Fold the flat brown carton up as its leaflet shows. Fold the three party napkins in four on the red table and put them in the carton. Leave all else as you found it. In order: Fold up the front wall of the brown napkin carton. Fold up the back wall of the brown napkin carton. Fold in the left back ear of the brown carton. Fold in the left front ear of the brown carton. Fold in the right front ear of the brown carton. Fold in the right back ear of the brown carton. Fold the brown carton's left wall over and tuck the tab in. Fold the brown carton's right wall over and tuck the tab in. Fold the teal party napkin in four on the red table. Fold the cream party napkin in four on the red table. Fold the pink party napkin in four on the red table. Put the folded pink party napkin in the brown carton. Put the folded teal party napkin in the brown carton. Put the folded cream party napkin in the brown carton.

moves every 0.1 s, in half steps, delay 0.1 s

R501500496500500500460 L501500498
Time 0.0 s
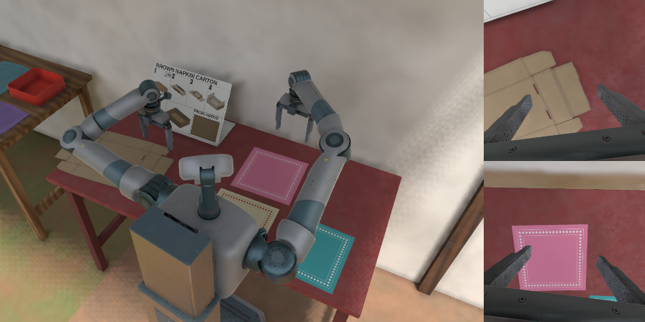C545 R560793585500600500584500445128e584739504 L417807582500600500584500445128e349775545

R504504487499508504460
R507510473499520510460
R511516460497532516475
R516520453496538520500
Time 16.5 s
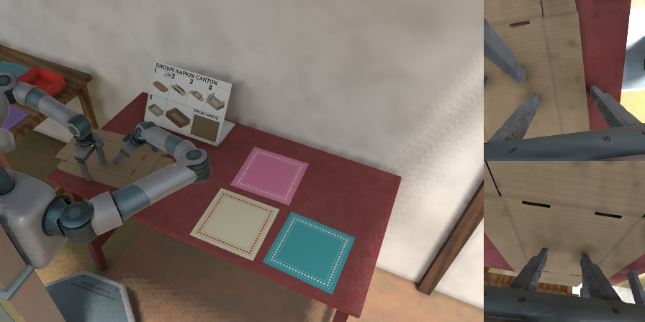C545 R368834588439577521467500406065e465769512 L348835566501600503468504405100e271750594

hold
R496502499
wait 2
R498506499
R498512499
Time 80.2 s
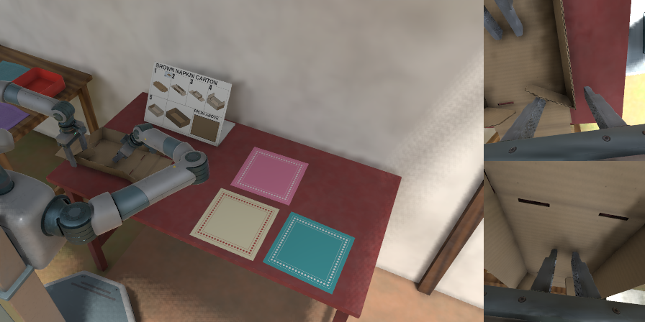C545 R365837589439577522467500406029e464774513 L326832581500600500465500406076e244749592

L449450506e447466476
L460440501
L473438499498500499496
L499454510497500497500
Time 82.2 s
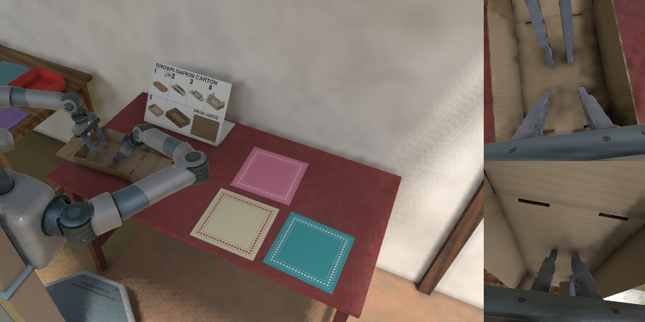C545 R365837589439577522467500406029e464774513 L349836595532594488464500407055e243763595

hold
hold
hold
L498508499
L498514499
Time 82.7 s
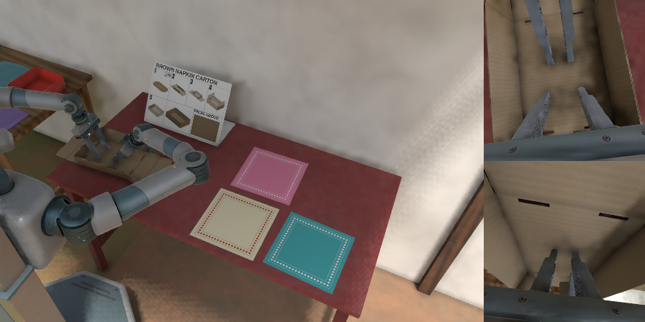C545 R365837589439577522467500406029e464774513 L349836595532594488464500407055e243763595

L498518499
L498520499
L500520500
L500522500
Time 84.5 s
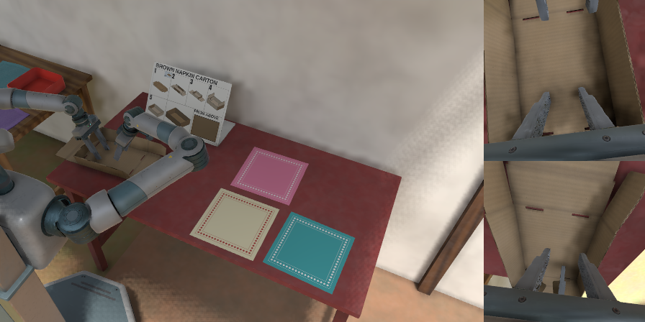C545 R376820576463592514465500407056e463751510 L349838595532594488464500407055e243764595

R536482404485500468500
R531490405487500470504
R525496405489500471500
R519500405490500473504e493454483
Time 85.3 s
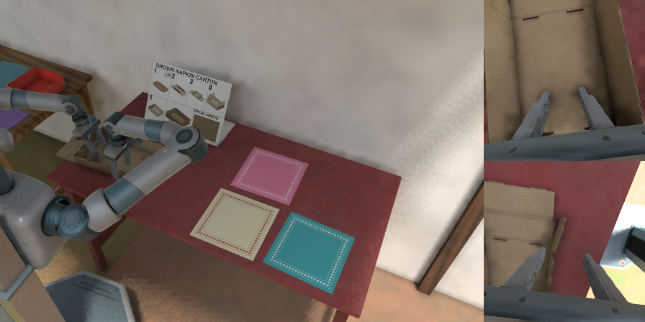C545 R383817547491599504464500407075e462737504 L349838595532594488464500407055e243764595

R496504417491498482500
R494506435492500485500
R496504461
R496504480
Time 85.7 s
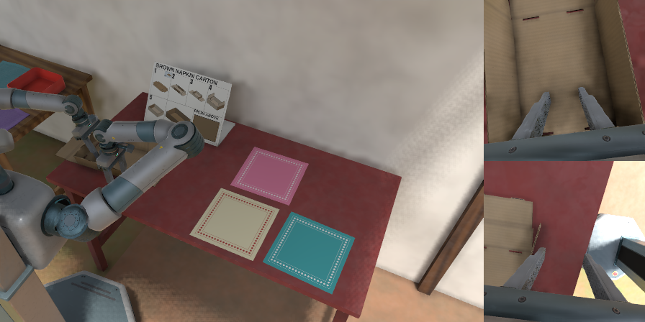C545 R383818533501600500464500407075e459731505 L349838595532594488464500407055e243764595

hold
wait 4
R497502501
hold
hold
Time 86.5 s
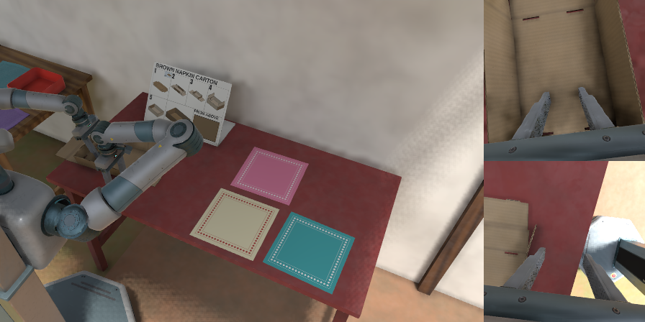C545 R383818532502600499464500407075e459731505 L349838595532594488464500407055e243764595

R497532503501498503500
R497562503
R503586505
R508588507501500503500e512552515
R522568522
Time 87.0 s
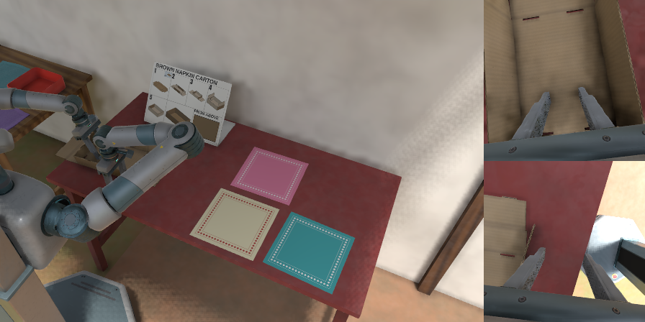C545 R383827533501600499465499406075e460738508 L349838595532594488464500407055e243764595

R534544539
R539520553
R537508561
R526504561
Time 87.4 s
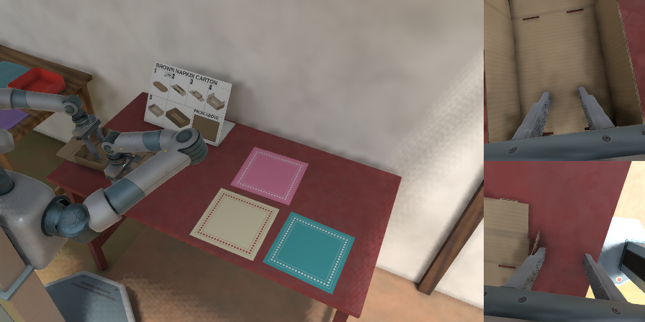C545 R388834537500600499465499406074e462743507 L349838595532594488464500407055e243764595

R517502564501500498503e494500511
R504502565501500498503e484496522
R491502565e474494534
R475502561e467496542
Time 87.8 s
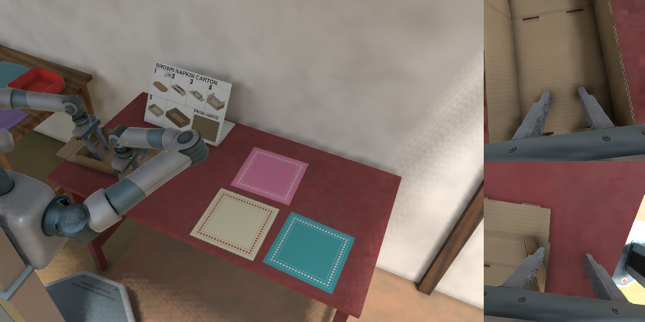C545 R391834549500600499465499406077e461744510 L349838595532594488464500407055e243764595

R464502558e461496546
R455502548e459496548
R451502539502500501500e461494542
R449502527
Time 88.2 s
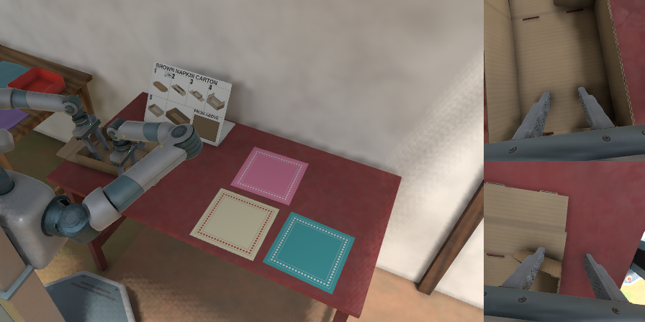C545 R386834558500600499465499406077e454744518 L349838595532594488464500407055e243764595

R449502519502500501491
R453502514
R460502514500500500484
R466502514
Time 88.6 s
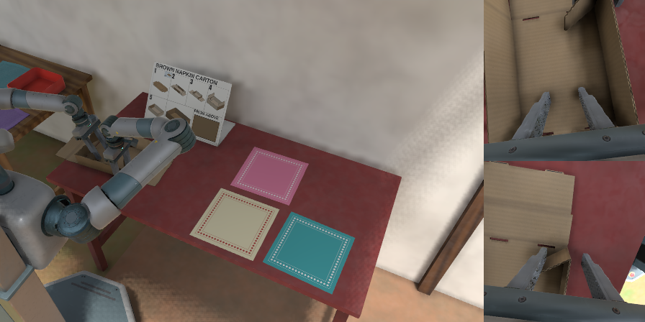C545 R378834561500600500465500406055e449743523 L349838595532594488464500407055e243764595

R470502515500500500486
R474502515
R479500512
R487500508
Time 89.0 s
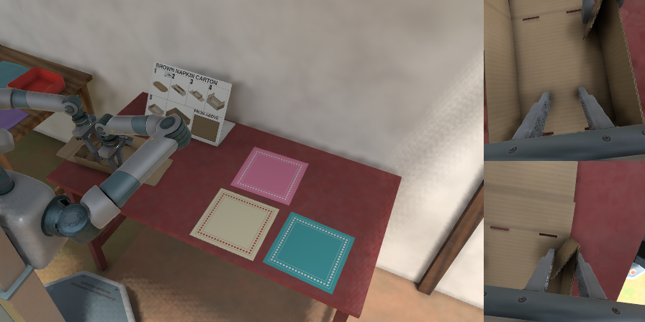C545 R374834563500600500465500406038e445743527 L349838595532594488464500407055e243764595

hold
hold
R497502501500500500490
R497502501500500500490
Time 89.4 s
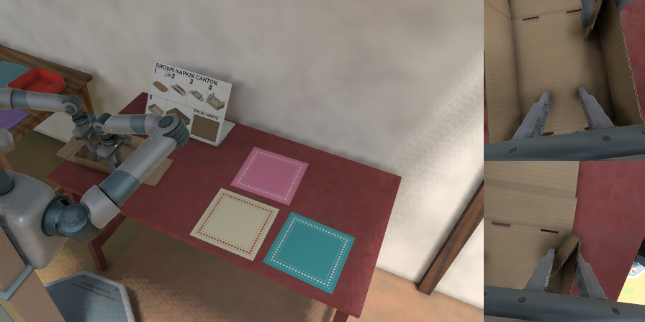C545 R373834564500600500465500406036e444743527 L349838595532594488464500407055e243764595

R498502499500500500495
hold
hold
hold
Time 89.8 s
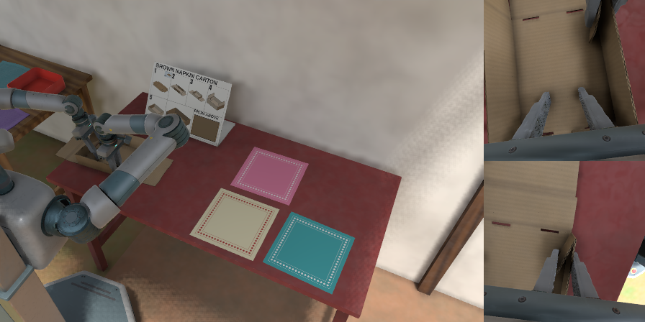C545 R373834564500600500465500406024e444743527 L349838595532594488464500407055e243764595

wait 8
R503502499500500500527
R506502496500500500540
R514500490500500500535
R525498483
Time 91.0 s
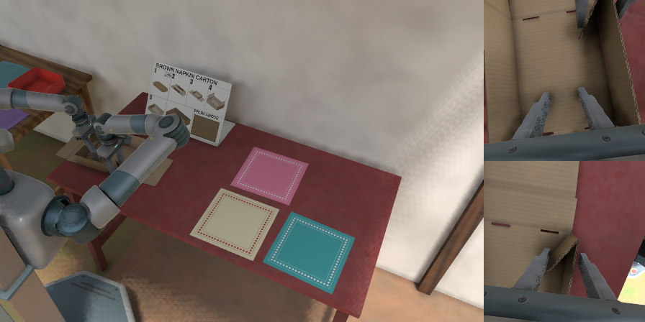C545 R373834564500600500465500406064e445743527 L349838595532594488464500407055e243764595

R539494479
R551488479e542488455
R554480478e544484449
R552470477e540482448
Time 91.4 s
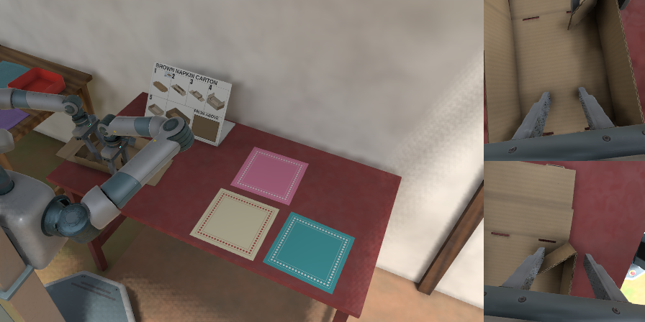C545 R380832561500600500465500406077e452742520 L349838595532594488464500407055e243764595

R545460473e537476447
R539450473e533470446
R529440476
R521438486498500499495
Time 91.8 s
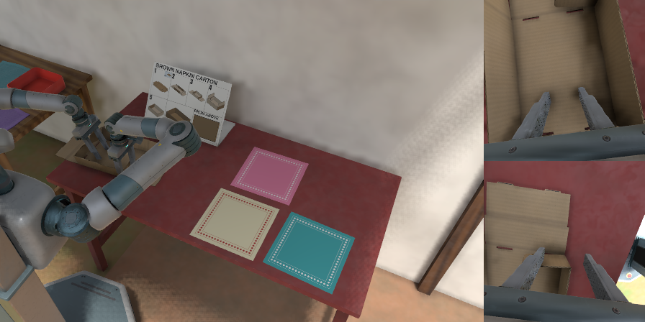C545 R387825556500600500465500406077e457738512 L349838595532594488464500407055e243764595

R525452521
R532474561498500499496
R539492591
R541500604500500500496e485512527
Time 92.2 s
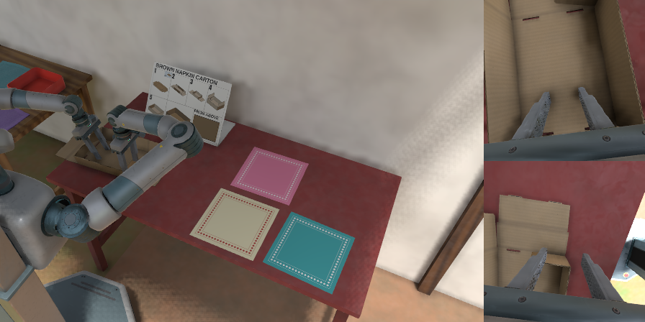C545 R392818561500600500465499406068e458738511 L349838595532594488464500407055e243764595

R543500607e479510531
R544502607503500499495e476510534
R544502607
R544502607503500499496
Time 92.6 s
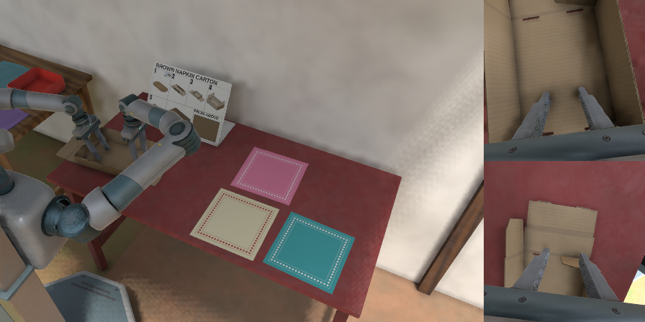C545 R399818578499600499465499406059e454740516 L349838595532594488464500407055e243764595

R544502607
R544502609501500498496
R544502609
R542502609501500498495
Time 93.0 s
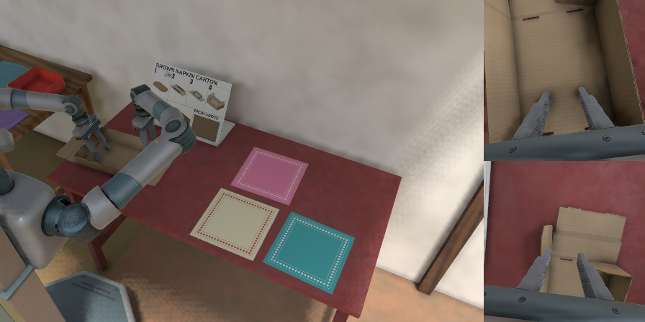C545 R407818595499600499465499406051e448744524 L349838595532594488464500407055e243764595

R542500609503500499500
R542502602e437516555
R530502573e453512541
R516502541
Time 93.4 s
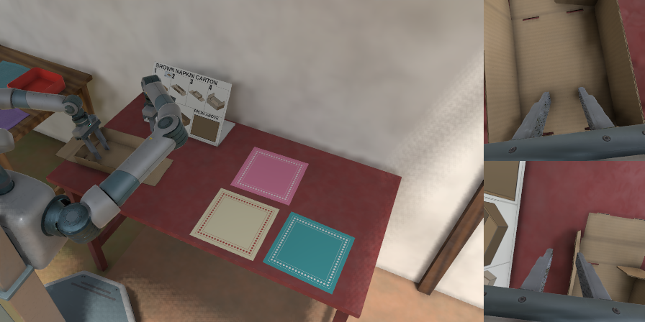C545 R414818612499600499465499406046e439748533 L349838595532594488464500407055e243764595

hold
hold
hold
hold
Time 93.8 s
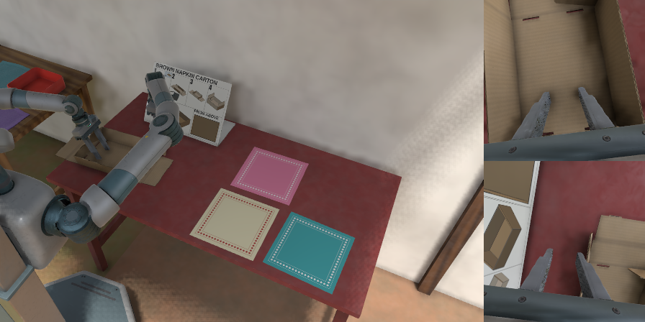C545 R415818616500600500465500406046e438748534 L349838595532594488464500407055e243764595

R500530500
R500560500
R499584497
R497586495500500500511
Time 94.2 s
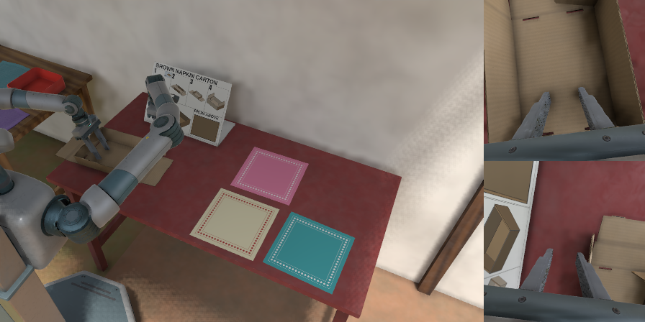C545 R416825616500600500465500406046e439752535 L349838595532594488464500407055e243764595

R498568480
R499548466500500500512
R495526452
R492512447500500500508
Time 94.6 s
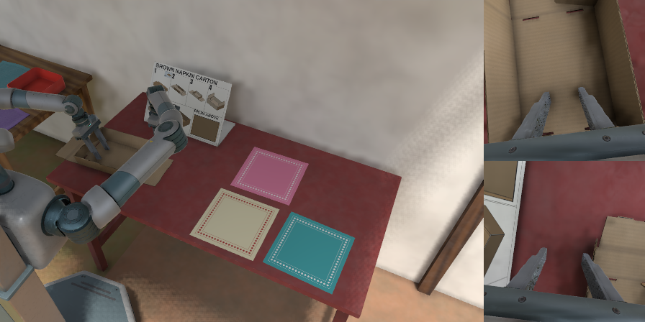C545 R416833612500600500465500406069e441755534 L349838595532594488464500407055e243764595

R483506448
R474502451
R462502456e515480482
R452500459
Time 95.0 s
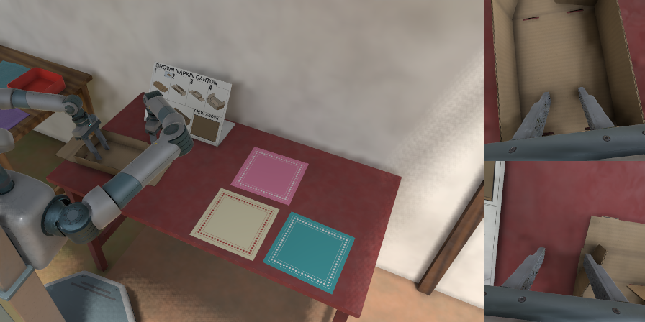C545 R412834603500600500465500406076e448753528 L349838595532594488464500407055e243764595

R441502468
R434502478
R433502493
R436502502
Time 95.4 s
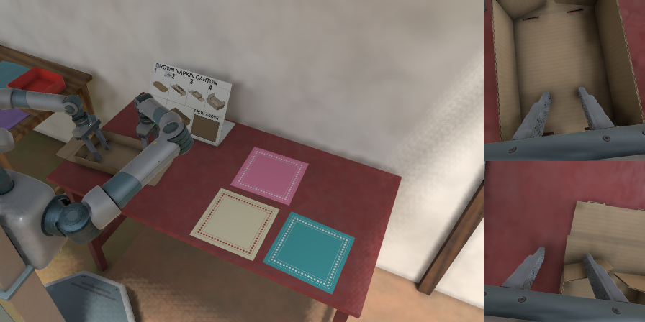C545 R404834599500600500465500406077e447752528 L349838595532594488464500407055e243764595

R444500511
R448502517500500500492
R454502518
R461502517500500500484
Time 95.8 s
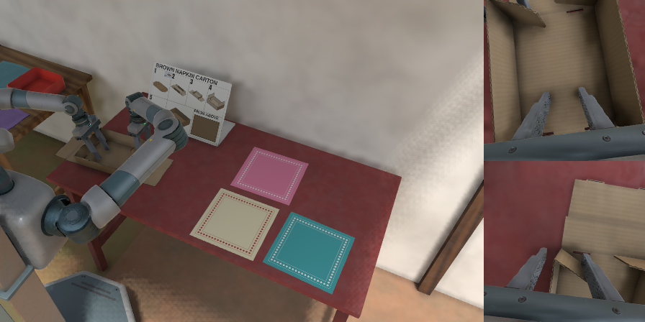C545 R394834601500600500465500406069e441751533 L349838595532594488464500407055e243764595

R465502511
R468500508500500500486
R471502505
R476502503
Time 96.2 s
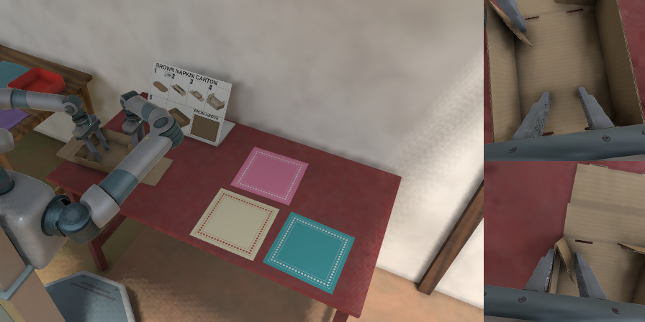C545 R389834603500600499465500406039e437752536 L349838595532594488464500407055e243764595

hold
R490502499500500500497
hold
R496502499500500500490
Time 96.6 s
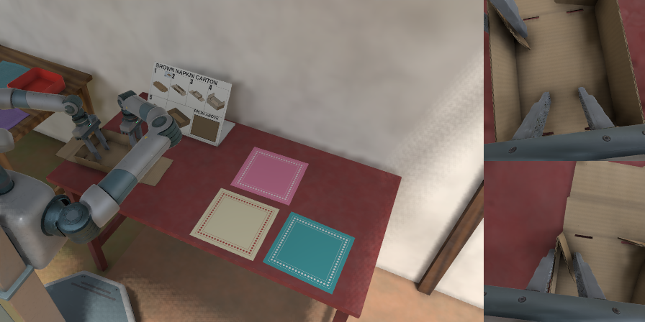C545 R387834603500600499465500406036e436752536 L349838595532594488464500407055e243764595

hold
R498502499500500500497
hold
hold
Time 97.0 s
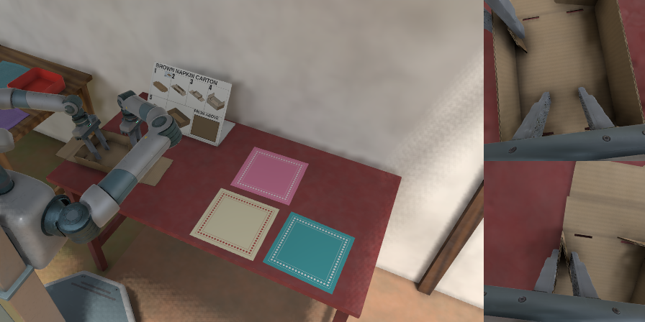C545 R387834603500600499465500406023e436752536 L349838595532594488464500407055e243764595

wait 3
R498502499500500500503
hold
hold
R499502502500500500497
hold
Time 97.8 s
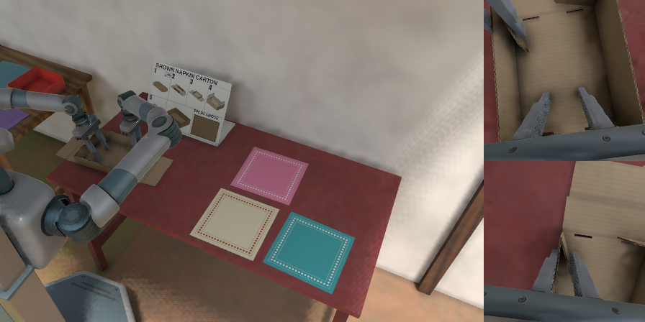C545 R387834603500600499465499406027e436752536 L349838595532594488464500407055e243764595

hold
R498502499
hold
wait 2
R503502499500500500527
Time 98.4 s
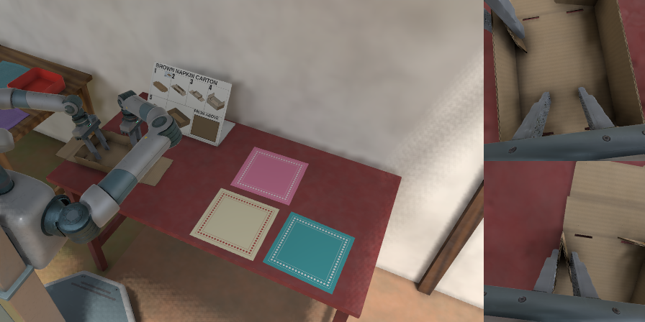C545 R387834603500600499465499406024e436752536 L349838595532594488464500407055e243764595

R507500498500500500540
R518500497502500501535
R529496495
R544492489e527484477
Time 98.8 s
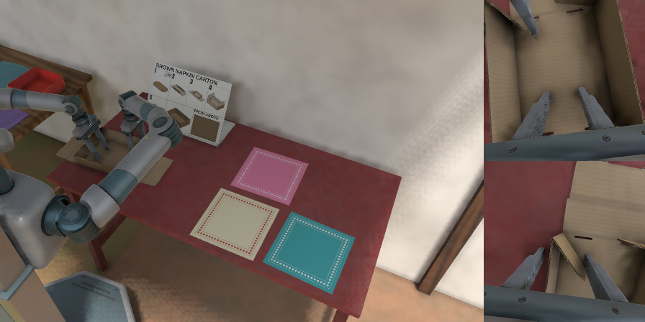C545 R389834603500600500465500406077e438752535 L349838595532594488464500407055e243764595

R552486483e533482471
R555478480
R554472482
R551460487
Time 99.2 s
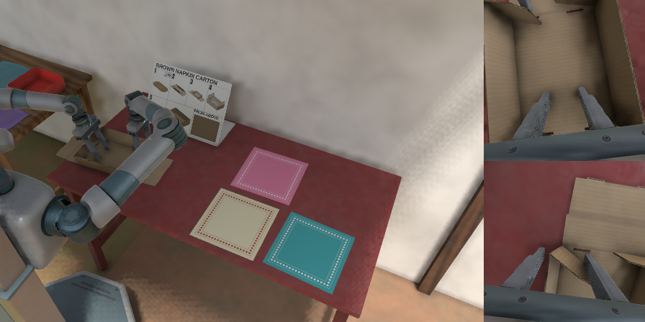C545 R397831600500600500465500406077e444749530 L349838595532594488464500407055e243764595

R546450494
R538440500
R523438499498500499495
R496450486501500504500
